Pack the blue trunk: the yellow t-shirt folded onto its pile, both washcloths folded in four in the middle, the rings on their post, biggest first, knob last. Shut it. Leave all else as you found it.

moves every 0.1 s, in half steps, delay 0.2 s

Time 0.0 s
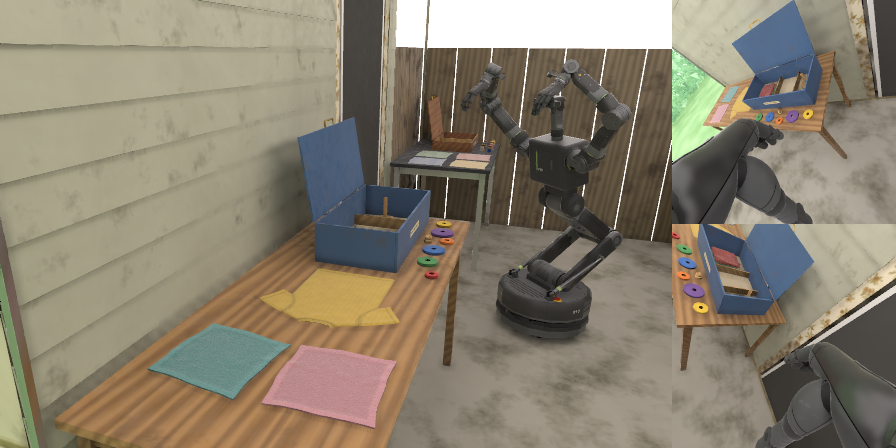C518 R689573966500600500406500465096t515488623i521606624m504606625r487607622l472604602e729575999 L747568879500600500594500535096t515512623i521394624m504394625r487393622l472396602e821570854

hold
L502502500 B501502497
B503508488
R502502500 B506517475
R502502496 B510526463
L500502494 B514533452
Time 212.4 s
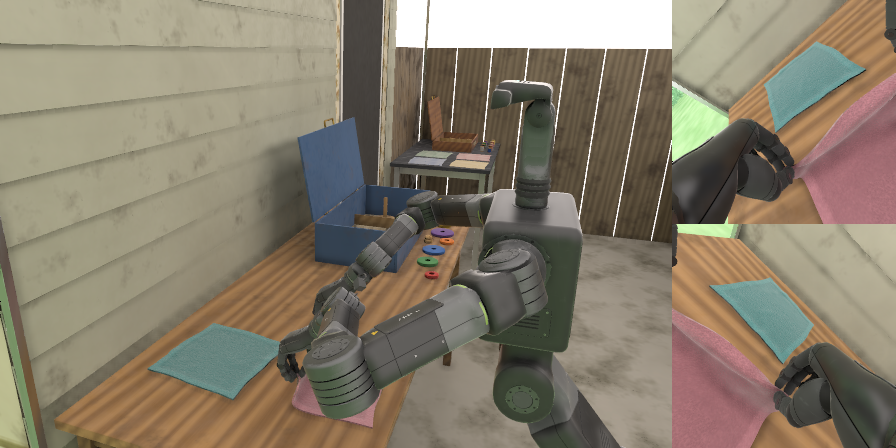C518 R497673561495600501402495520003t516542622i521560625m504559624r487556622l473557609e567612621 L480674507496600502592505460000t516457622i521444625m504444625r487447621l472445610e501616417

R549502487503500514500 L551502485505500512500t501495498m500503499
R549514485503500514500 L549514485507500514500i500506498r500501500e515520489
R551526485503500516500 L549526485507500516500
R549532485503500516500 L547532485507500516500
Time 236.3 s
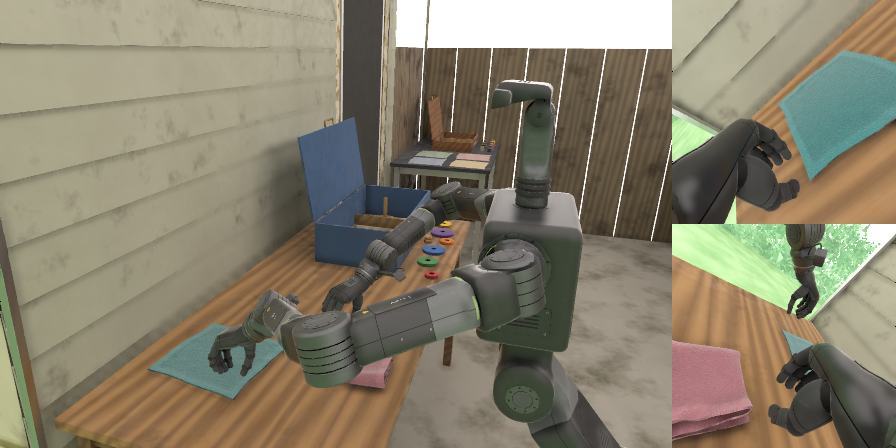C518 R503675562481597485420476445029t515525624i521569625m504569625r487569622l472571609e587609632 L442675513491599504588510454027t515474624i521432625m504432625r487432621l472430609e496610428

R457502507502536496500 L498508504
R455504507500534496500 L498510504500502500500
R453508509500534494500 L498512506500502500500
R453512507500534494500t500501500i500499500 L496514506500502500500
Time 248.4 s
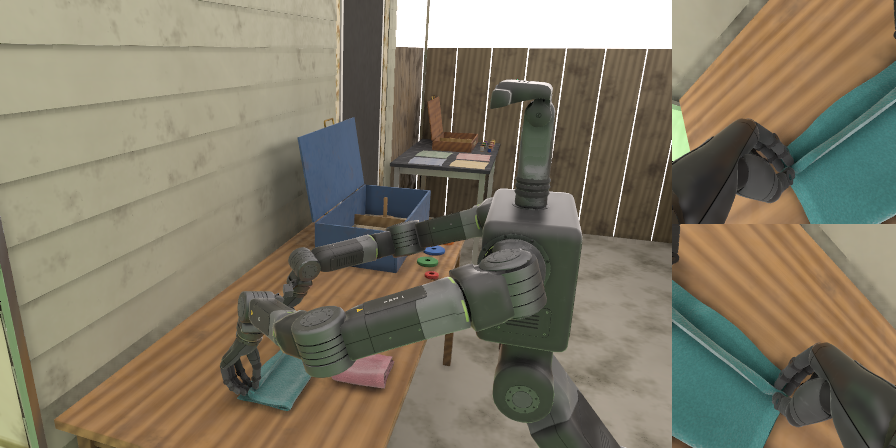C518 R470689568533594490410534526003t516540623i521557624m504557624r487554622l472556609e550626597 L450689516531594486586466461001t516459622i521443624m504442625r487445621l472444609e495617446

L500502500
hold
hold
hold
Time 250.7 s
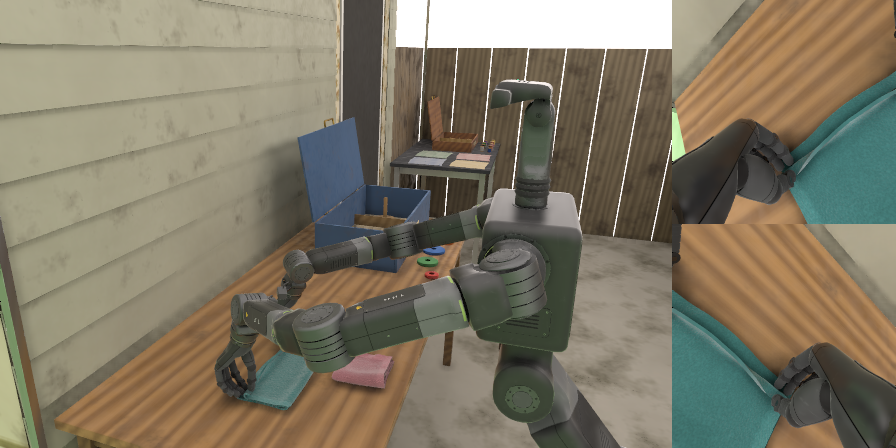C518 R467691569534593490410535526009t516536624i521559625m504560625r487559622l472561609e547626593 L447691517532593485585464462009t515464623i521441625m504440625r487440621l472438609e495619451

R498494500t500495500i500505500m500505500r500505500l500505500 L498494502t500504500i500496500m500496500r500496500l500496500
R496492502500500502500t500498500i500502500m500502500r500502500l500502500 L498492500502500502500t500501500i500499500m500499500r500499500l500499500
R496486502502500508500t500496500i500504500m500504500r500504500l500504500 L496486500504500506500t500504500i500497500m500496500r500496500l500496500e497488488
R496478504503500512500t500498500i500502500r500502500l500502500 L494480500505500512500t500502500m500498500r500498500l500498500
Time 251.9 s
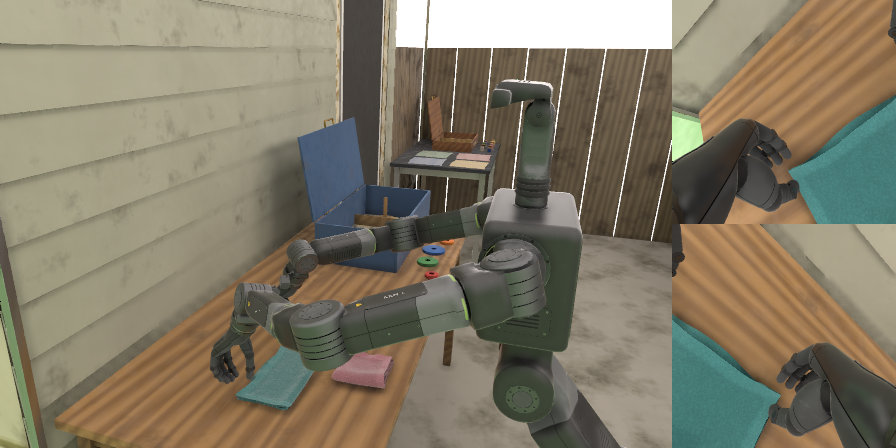C518 R464682570524597493407525527029t515525624i521569625m504569625r487569622l472571609e549623598 L444683518522597490588476460029t514475625i521431625m504431626r487430621l472429609e494615446

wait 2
R502502500
L502500500
hold
R502502500
hold
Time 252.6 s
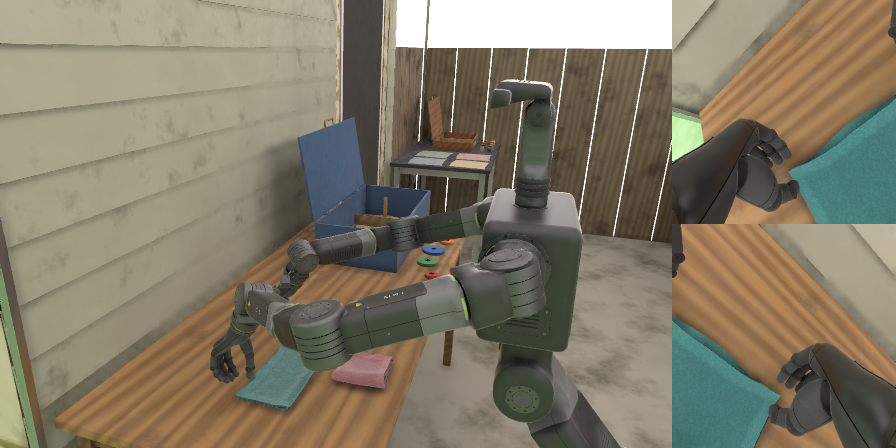C518 R464682571523597493407524527029t515525624i521569625m504569625r487569622l472571609e549623598 L444683518522597490588476460029t514475625i521431625m504431626r487430621l472429609e494614446

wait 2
R512498507500498502500 L504498498500504500500
R523492517502496504500 L506494498502510502500
R538488530502492506500 L508488500502516504500
R550484539502488508500 L510484503502520504500
R561480546501486510500e567492576 L512480507504524504500
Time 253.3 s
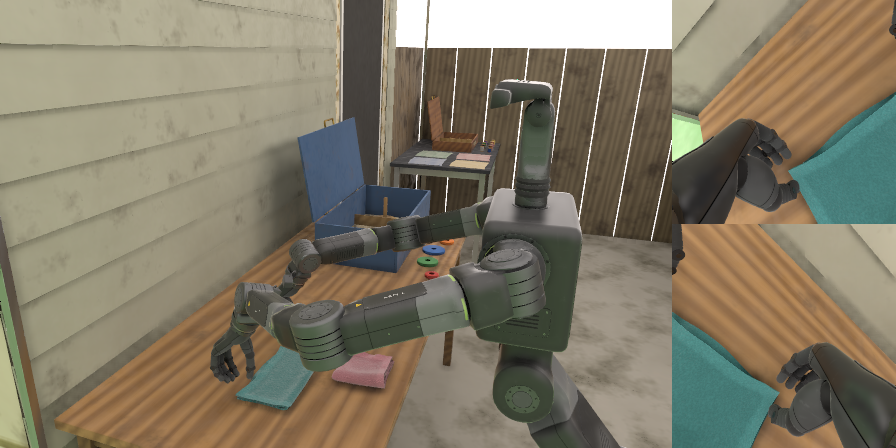C518 R466682572522597494406523526029t515525624i521569625m504569625r487569622l472571609e551623601 L444682518521597490587476457029t514475625i521431625m504431626r487430621l472429609e494614445

R567478548501484512500 L514482507504528504500
R568480542501482512500 L517486511504532506500
R566486534501482512500 L519492511504532506500
R565488526501478512500 L521496515504532502500
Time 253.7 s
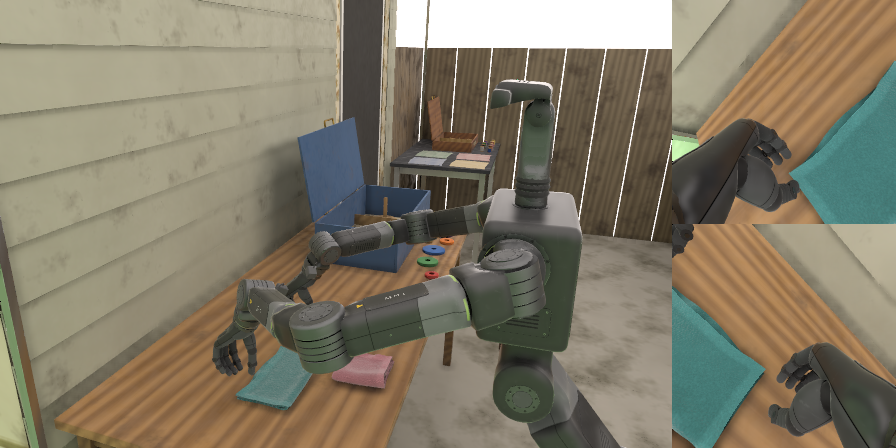C518 R476678581515599497403516518029t515525624i521569625m504569625r487569622l472571609e563622614 L446679519517598489580480444029t514475625i521431625m504431626r487430621l472429609e494613442

R563490524499476510500 L523498521502534500500e500496502
R561490522500474508500 L524500528502534500500e497496512
R561490520498474508500 L526500534502534502500
R559492516498474508500 L528502538502534502500
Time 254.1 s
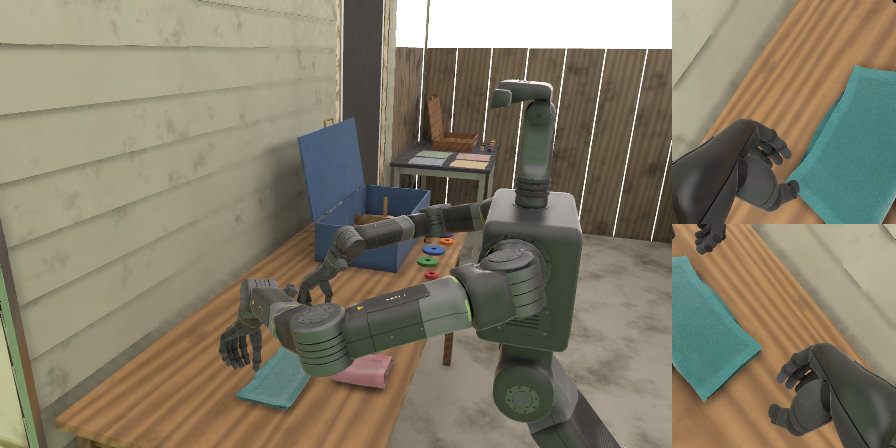C518 R488676586507600500400507504029t515525624i521569625m504569625r487569622l472571609e578621624 L449678522512599487566483427029t514475625i521431625m504431626r487430621l472429609e494613441

R559492514498474508500 L531502542502534502500
R557494512500474508500 L533500546502534500500
R556494507500472508500 L533500546502534500500
R554498501498472508500 L533500548502534500500
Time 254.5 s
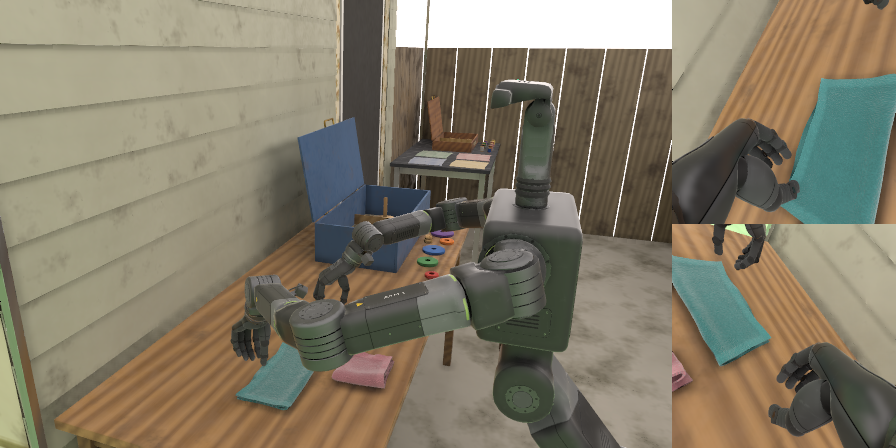C518 R500674590502600499401502486029t515525624i521569625m504569625r487569622l472571609e592618631 L454678530507599486548484413029t514475625i521431625m504431626r487430621l472429609e494614445

R550498497498474508500 L533502548502534500500
R547500493498474506500 L531502548502534500500
R543500487498472506500 L533504550502534500500
R541502486498470504500 L533508550500534500500
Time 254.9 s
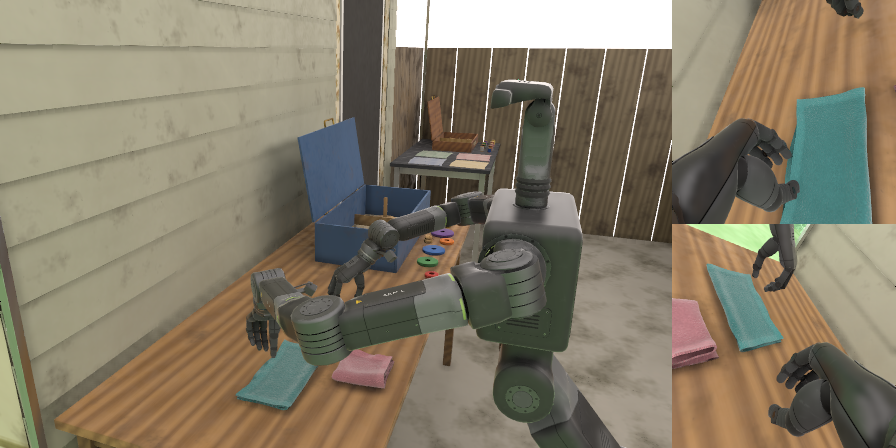C518 R510673591496600498405496468029t515525624i521569625m504569625r487569622l472571609e604614634 L460677539504599486527485405029t514475625i521431625m504431626r487430621l472429609e494615452

R541502484498470504500 L533512550500534500500
R539502486496470504500 L533516552500534500500e510504559
R539502486496470504500 L533518556500534500500
R537500486496470504500 L534520558500534502500
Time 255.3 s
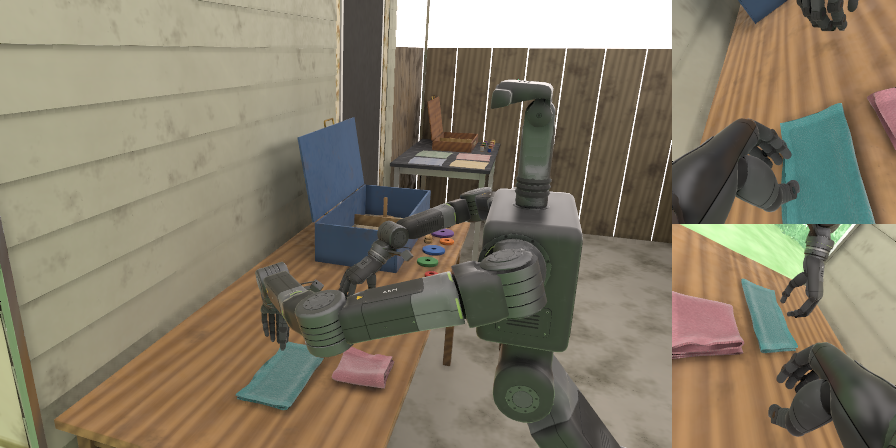C518 R518673588493600496413492451029t515525624i521569625m504569625r487569622l472571609e610612635 L467679549501599486504486401029t514475625i521431625m504431626r487430621l472429609e495617462

R537500486498472504500 L534524558500532500500
R535500486498472504500 L533524554502530500500
R529502490498476504500 L529522548502526500500
R523502491498482502500 L522518537500520502500
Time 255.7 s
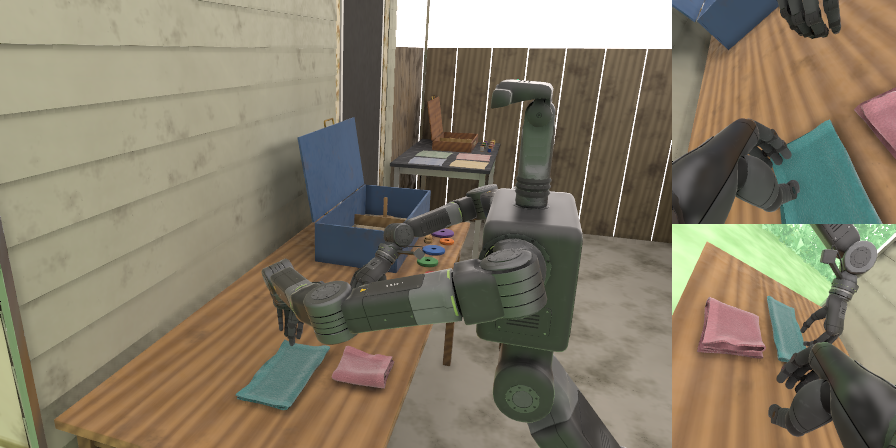C518 R525673586492599492425488435029t515525624i521569625m504569625r487569622l472571609e615610636 L473683561497599486481485403029t514475625i521431625m504431626r487430621l472429609e499619475

R514502493498488502500 L516512527500514500500
R508500495 L507506512500508500500
R502500496500496500500
R500500498 L500502498
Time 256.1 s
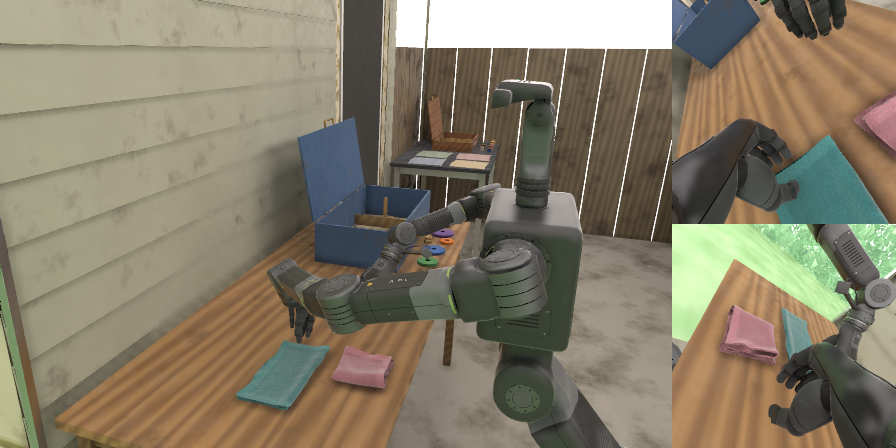C518 R530673584491599490435486426029t515525624i521569625m504569625r487569622l472571609e617609636 L478686569495599487467486407029t514475625i521431625m504431626r487430621l472429609e504620487

hold
hold
L500500498
hold
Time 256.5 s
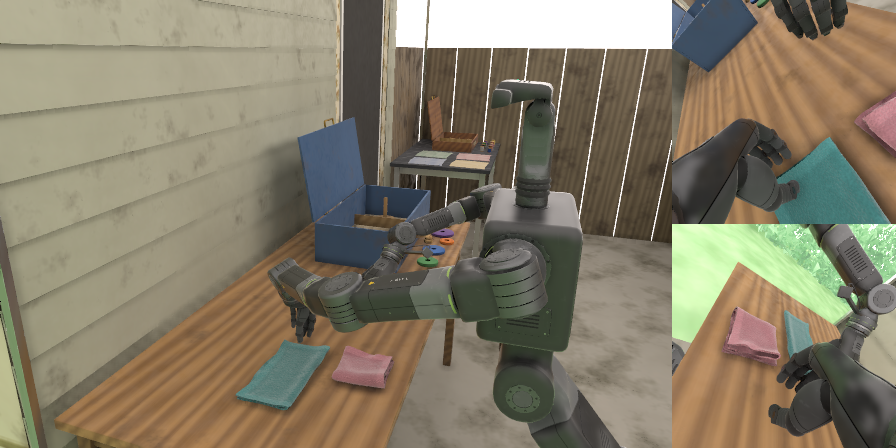C518 R530673584491599489436486424029t515525624i521569625m504569625r487569622l472571609e617609636 L478686569495599487465486407029t514475625i521431625m504431626r487430621l472429609e505620488

R500500496 L498500496
L498500496
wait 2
L500510500
L502520500
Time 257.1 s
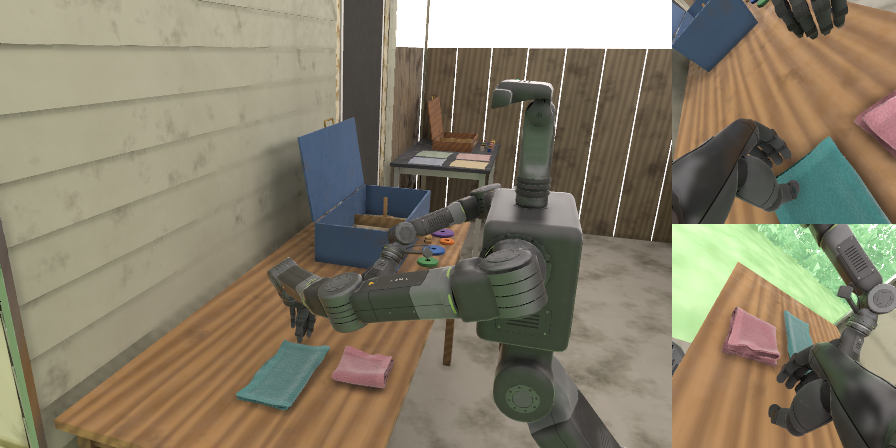C518 R530673584491599489436486424029t515525624i521569625m504569625r487569622l472571609e617609636 L478686569495599487466486407029t514475625i521431625m504431626r487430621l472429609e505620488

L504526502
L502526502
L502526502
L502524502
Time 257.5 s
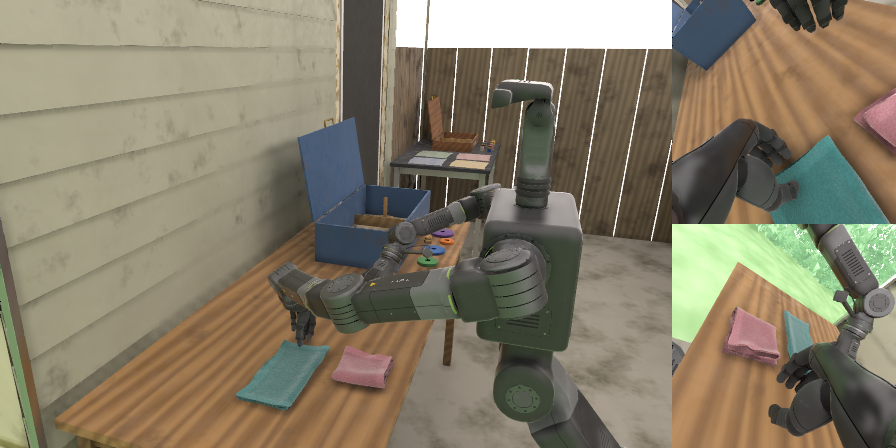C518 R530673584491599489436486424029t515525624i521569625m504569625r487569622l472571609e617609636 L478690569495599487466486407029t514475625i521431625m504431626r487430621l472429609e506622489

L500516500
hold
L500502498
hold
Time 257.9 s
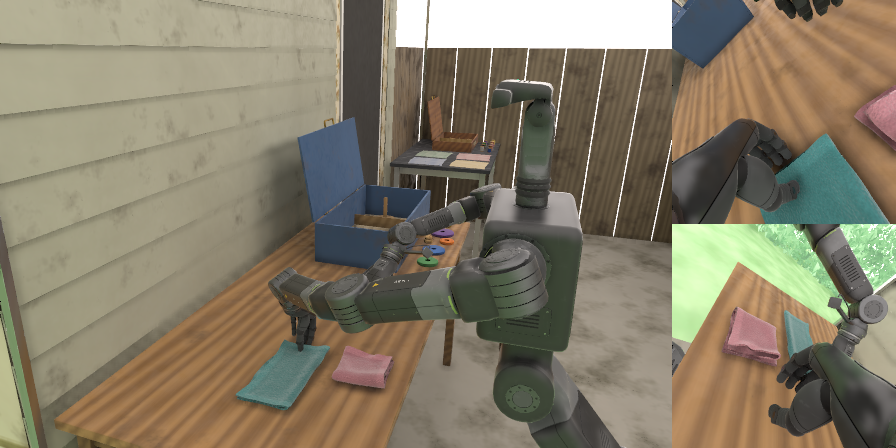C518 R530673584491599489436486424029t515525624i521569625m504569625r487569622l472571609e617609636 L478694570495599487466486407029t515475625i521431625m504431626r487430621l472429609e509623492

hold
Lt501500500
Lt501498500m500501500r500502500l500502500
L500502496t501494499i500502500m500502500r500507500l500506500
Lt501490498i500505499m500503499r500506500
L498504496t501486496i499507498m500504498r500505500
L498502496t501487496i499507498m500504498l501503500
L500502496r500502500
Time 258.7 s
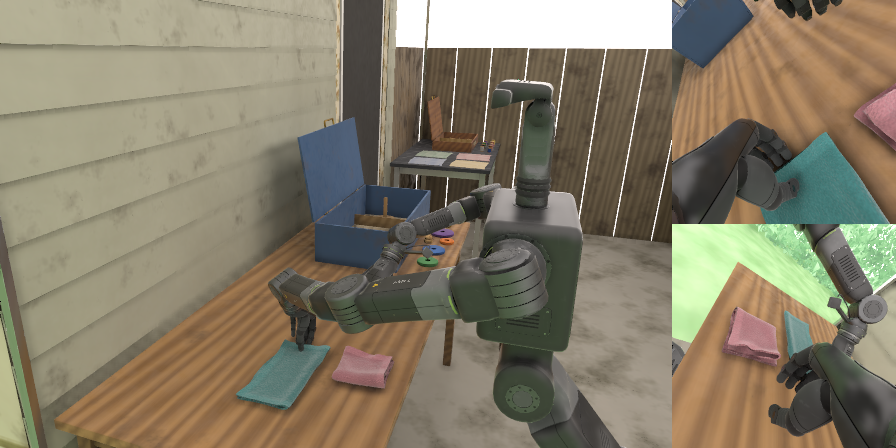C518 R530673584491599489436486424029t515525624i521569625m504569625r487569622l472571609e617609636 L478694570495599487466486407023t515471624i521433625m504433625r487436621l472433609e508623492

L500502494t500495499
Lt500497500
L498502494i500502500m500501500r500501500l500501500
L498502494m500502501r500501500
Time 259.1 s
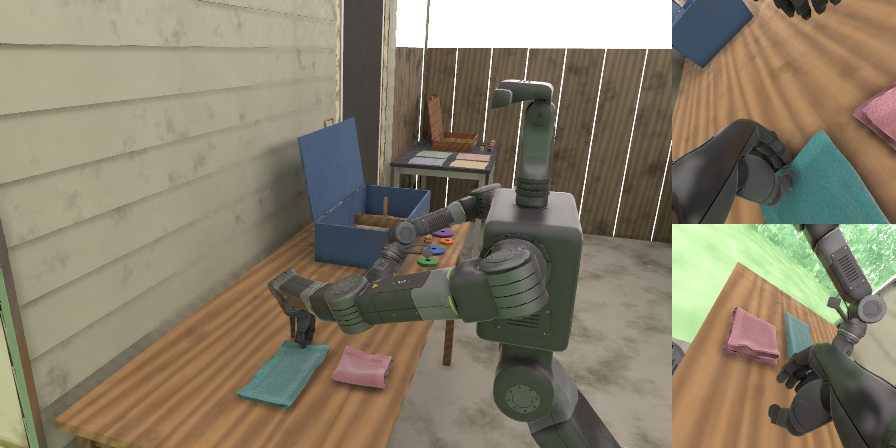C518 R530673584491599489436486424029t515525624i521569625m504569625r487569622l472571609e617609636 L478694569495599487466486407007t516460621i520439624m504436624r487438621l473436609e508624491

Lt500497499i500503499r500502500l500502500
L498504494i500504499m500503500r500502500
L498504494t500496499r500502500l500502500
L498504494
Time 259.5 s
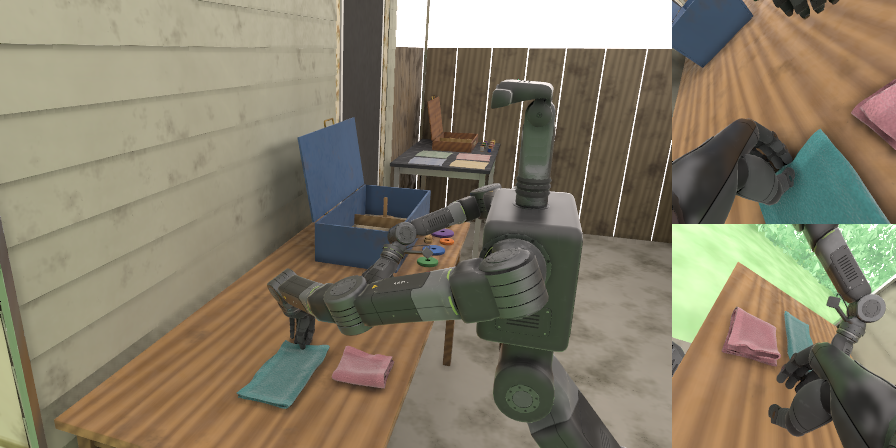C518 R530673584491599489436486424029t515525624i521569625m504569625r487569622l472571609e617609636 L478694569495599487466486407006t516459621i520439624m504438624r487439621l473437609e508624491

L498504494r500501500
L498504494t500496499i500504500m500502500r500501500l500501500
L498504492
Lt500496499r500501500
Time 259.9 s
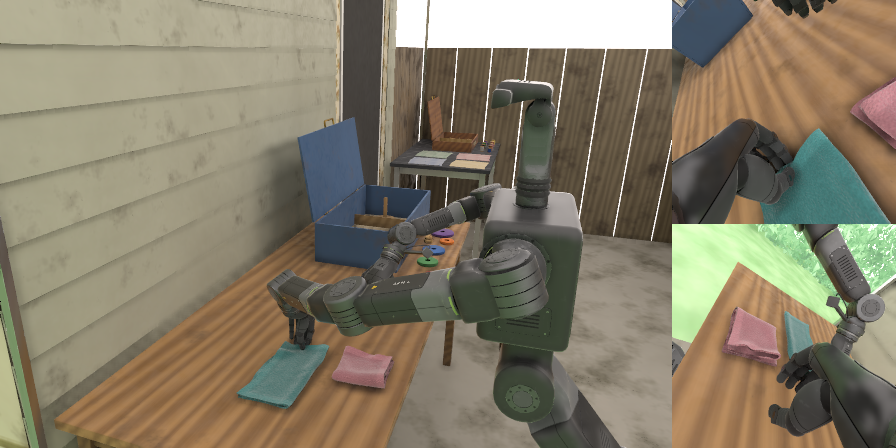C518 R530673584491599489436486424029t515525624i521569625m504569625r487569622l472571609e617609636 L478694568495599487466486407004t516459621i520440624m504439624r487441621l473439609e508624490

Lt500495499i500505499m500503500r500502500l500502500
hold
Lt500494498i500506498r500502500
Lm501503499r500502500l500501500
Lt500493498l500501500
